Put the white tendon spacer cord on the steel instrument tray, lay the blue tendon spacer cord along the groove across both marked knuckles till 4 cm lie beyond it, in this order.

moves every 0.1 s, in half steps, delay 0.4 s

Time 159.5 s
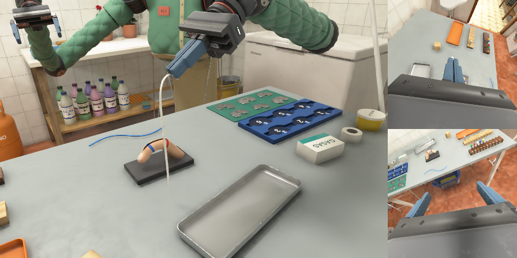C526 R378534481541555428411507455110e320585610 L495532362436553445435499576001e604536490

L551496439
L549502443498496502500
L541522453
L530542468498496500500
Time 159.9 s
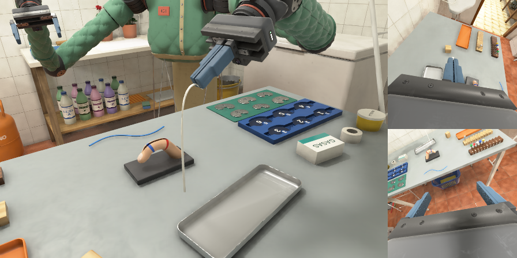C526 R378534481541555428411507455110e320585610 L506532349438553442432500573001e601535488

L526560496
L530570520
L541566545
L551564559
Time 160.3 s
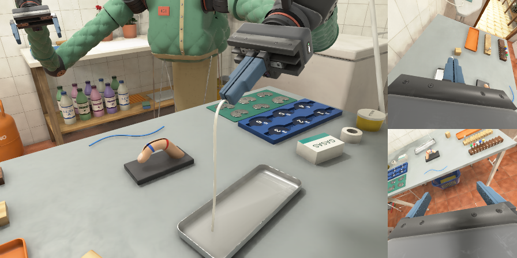C526 R378534481541555428411507455110e320585610 L515535337438552441431500572001e596535485

L559562565502500500500
R500498502 L555562565
L555562563502500498500
R498498502 L553564561
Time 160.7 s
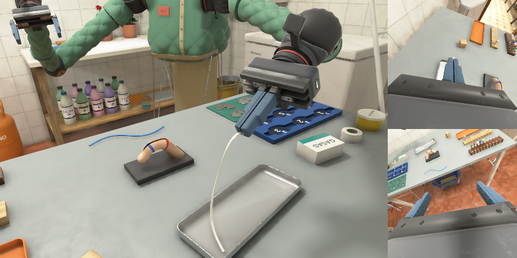C526 R378534481542555428411507455110e320585610 L522549342439552440430500571001e602541490

L551566559e549516545
L551568559
L543564551502502498500
L533566540
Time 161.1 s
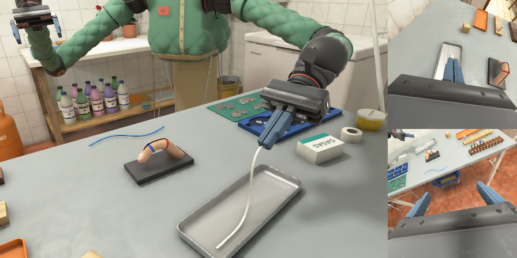C526 R378534481541555428411507455110e320585610 L534563355440553440430500571001e618546501

L510554516
L494542498
L484532488
L484526490500500500534
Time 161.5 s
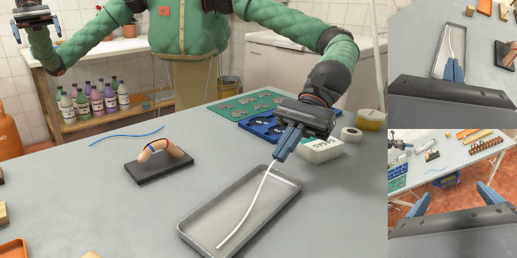C526 R378533481541555428411507455110e320585610 L544578365440554441430500571000e630548512

L490512496
hold
hold
R500498504
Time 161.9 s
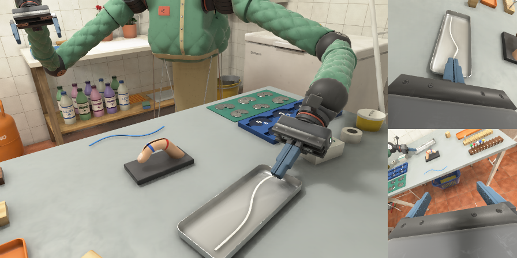C526 R378534481542555428411508455110e320585610 L543587365440554441430500572000e629552513

L498496502
hold
hold
hold
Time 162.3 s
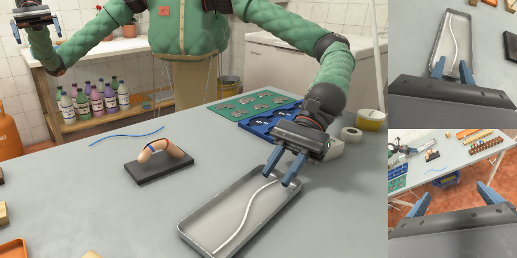C526 R378534481541555428411507455110e320585610 L542588364440554441430500572034e628553513

hold
hold
R498498502
hold
L500494502
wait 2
L500476504
L500452506
R498496504 L496422510
L488408520500498500500
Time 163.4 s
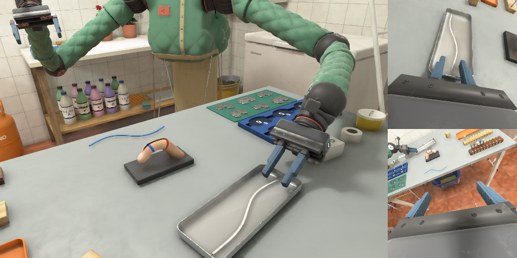C526 R378534481541555428411507455110e320585610 L542588364440554441430500572034e628553512

L465416544
L443442569500498498500
L429472583502498498500
L423490589502498498497
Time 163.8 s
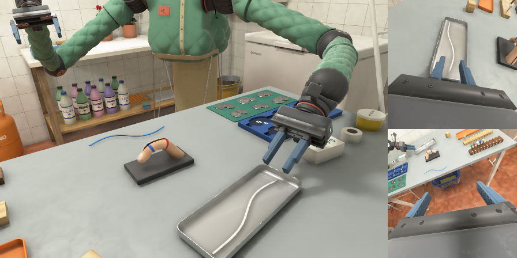C526 R378534481541555428411507455110e320585610 L542578365440554441430500571034e629550513

L421498591502498498500
L421500593502498498500
L423500593502496498500
L423502593e490514496
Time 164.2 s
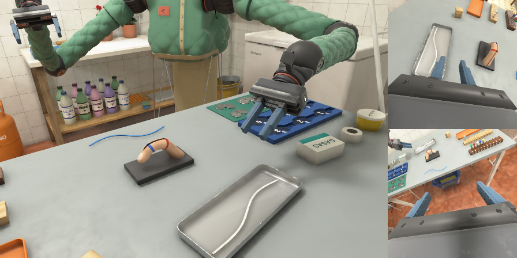C526 R378534481541555428411507455110e320585610 L530568379441555440429500570034e635544515

L421500591502498498500e484516490
L423500589504498498500
L421500591504498498500
L421500591502498498500
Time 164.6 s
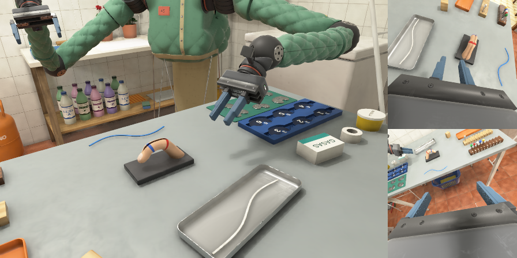C526 R378534481542555428411507455110e320585610 L514569397444556439427500568031e637544518

L421500593502498498500
L423504591502498498500e458538477
L431522579502498498500e460542481
L441540567e460548487
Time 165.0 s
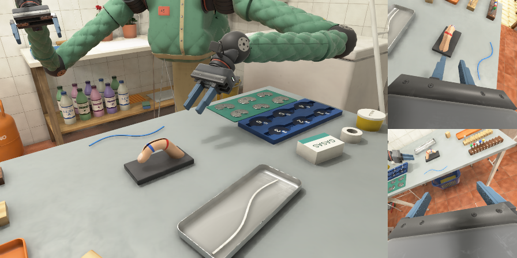C526 R378534481541555428411507455110e320585610 L498570415446558440426500567031e635547517

L463548544502498500500e472542496
L486540520
L498524506500500500500
hold
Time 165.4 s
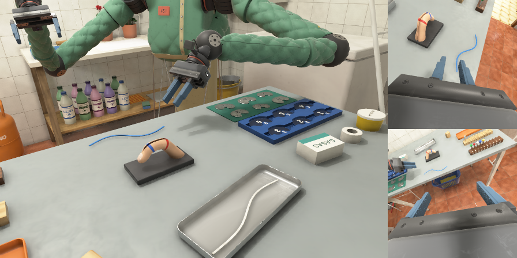C526 R378534481542555428411507455110e320585610 L483573432448560439424500565031e629554514

hold
hold
hold
hold
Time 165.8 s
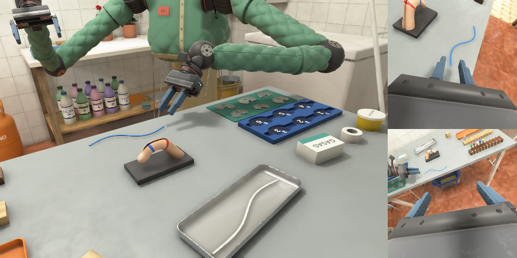C526 R378534481541555428411507455110e320585610 L480580436448560439424500565031e626560514

L502498500
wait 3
L492510496500500500494
L486524488500500500489
L482536484
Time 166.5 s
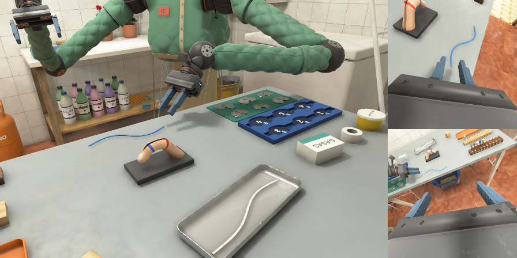C526 R378534481542555428411507455110e320585610 L480580436448560439424500565031e626560514

L482538486498498500500
L488532492
L496520500
L502508502
hold
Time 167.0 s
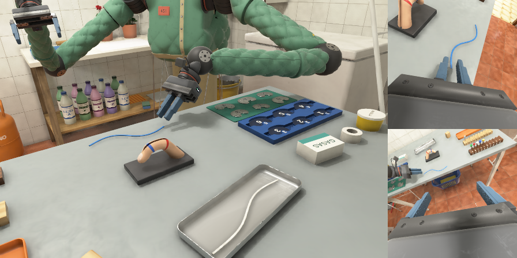C526 R378534481541555428411507455110e320585610 L478585433448560439424500565020e623563514

hold
L500498502500500500480
hold
hold
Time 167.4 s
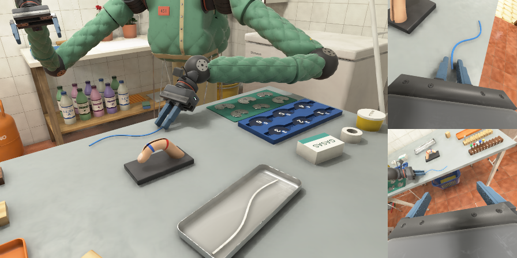C526 R378534481542555428411507455110e320585610 L476590432448560439424500565020e621566514

hold
L500496500
L500488500
L498476500
L496462498e492486484
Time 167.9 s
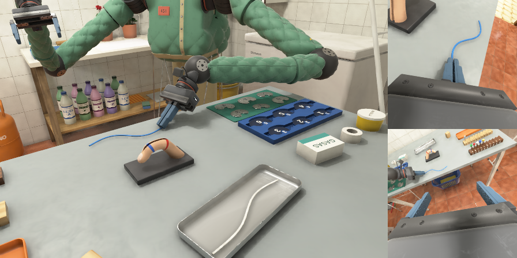C526 R378534481542555428411507455110e320585610 L476590432448559439424500565001e621567514

L496452498
L498456498
L498468500
hold
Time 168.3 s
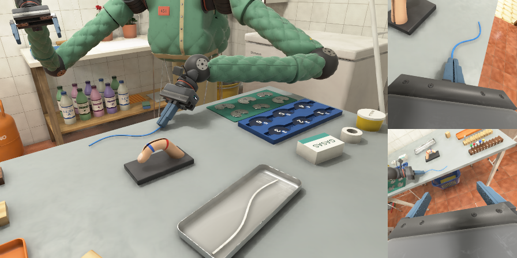C526 R378534481542555428411508455110e320585610 L476589432448560439424500565001e621566514

L498492502
hold
L500496502
hold
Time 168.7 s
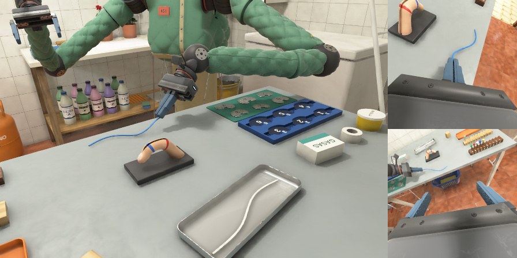C526 R378534481542555428411507455110e320585610 L476581431448560439424500565001e621563511

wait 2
L490486490500502502500
L480472476500504502500
L465452456498506502500
L455436441498506502500
L447428431498508502500e433480443
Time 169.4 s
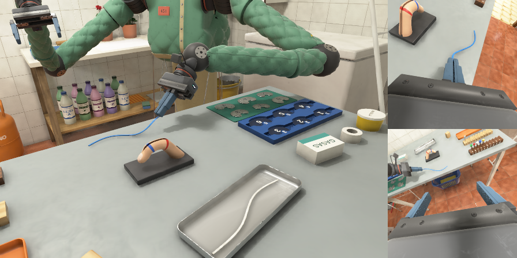C526 R378534481542555428411507455110e320585610 L475580431448560439424500565001e621563511

L445424427496508502500e431474443
L445422427496510502500
L445424429498510502500
L447424429498508502500
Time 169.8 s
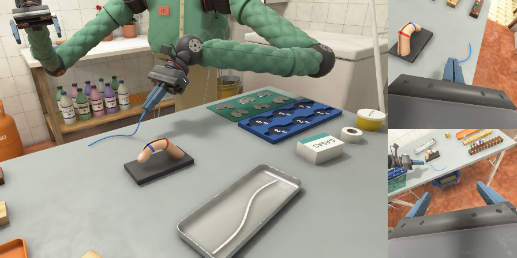C526 R378534481541555428411507455110e320585610 L468571421445558440426499568001e613561505

L445422427496508502500
L451428425496508502500
L459432419498508504500
L471440412498510504500
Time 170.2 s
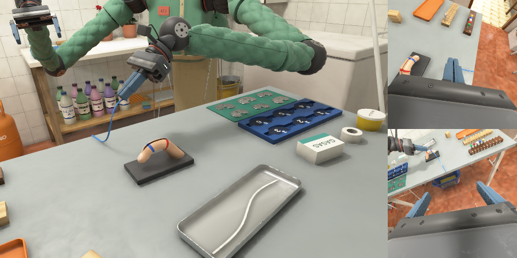C526 R378534481541555428411508455110e320585610 L456556405440557444431500573001e601555494

L487454408496510504500
L507470404496510504500
L525488406498508502500
L541516429498506502500
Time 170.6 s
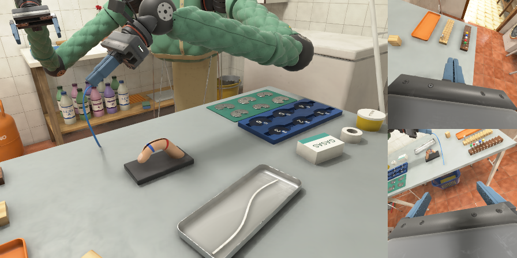C526 R378534481541555428411508455110e320585610 L447542388435555447436499577001e585549485

L551548459498504502500
L554574495
R504496502 L552582519500500500500
L550582535500500498500
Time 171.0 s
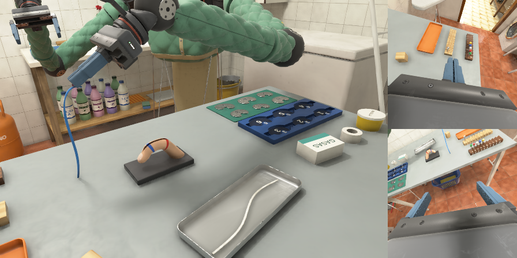C526 R378534481542555428411508455110e320585610 L448537369431553451442500581001e575544480

L552578537
R500498502 L553568539
L555560539502500498500
L557548541
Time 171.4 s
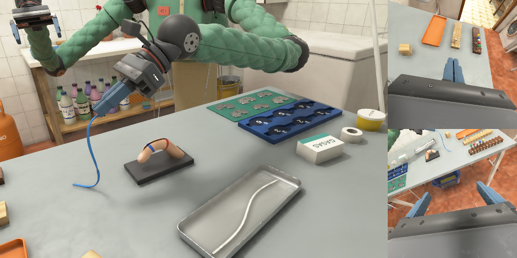C526 R378534481542555428411508455110e320585610 L458553368430553452443500582001e581550484

L551532539502502498500e546506525
L544520533
L534506524
L518500514
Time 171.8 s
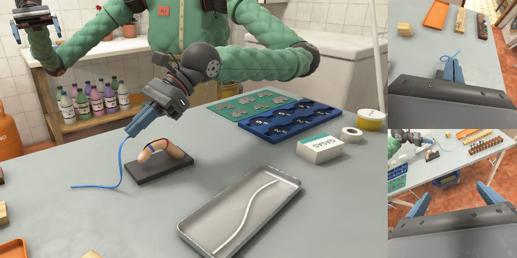C526 R378534481542555428411507455110e320585610 L470567376431554452443500582001e594556491

L506498506
hold
hold
hold
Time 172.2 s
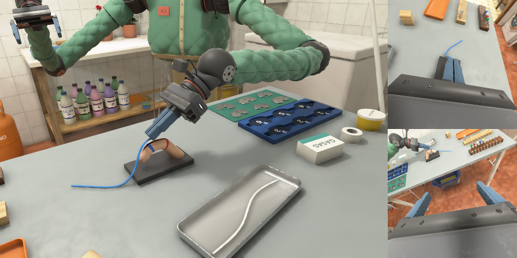C526 R378534481541555428411507455110e320585610 L478571382431554452443500582001e604557497

hold
L500496502
L500496502
hold
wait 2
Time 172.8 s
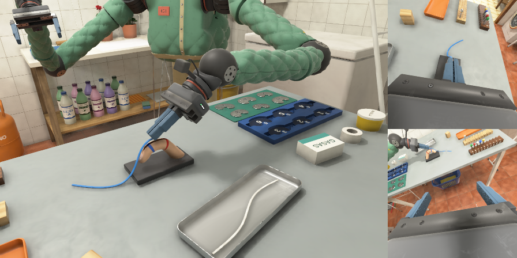C526 R378534481542555428411507455110e320585610 L478571382431555453443500582001e605556497

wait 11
L510498510
L520502518
L528502522
L530500522500500498500
R500496502 L528504520
L528510520
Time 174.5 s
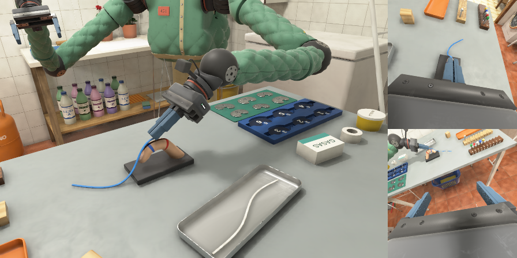C526 R378534481542555428411508455110e320585610 L480572383431555453443500582001e606556498

L526520520502500500500
L526522520
L526526520
L526530520
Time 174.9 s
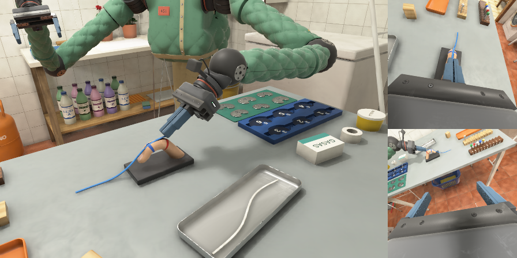C526 R378534481541555428411507455110e320585610 L485573387432555453443500582001e612556501

L528532520500500498500
L528532520
L528530522
L530530522
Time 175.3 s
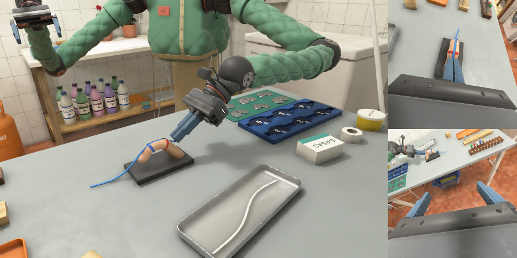C526 R378534481542555428411507455110e320585610 L491579391431556453443500582001e617556505

L532524524
L532516524
L532508524502500498500
L526502520
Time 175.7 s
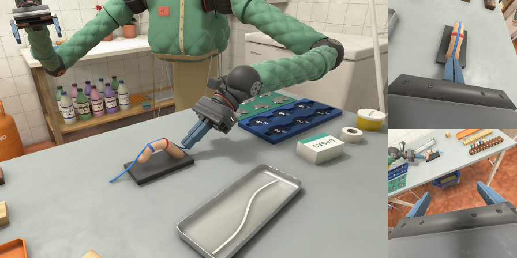C526 R378534481542555428411507455110e320585610 L497586395432556453443500582001e623557510

L516498514
hold
hold
hold
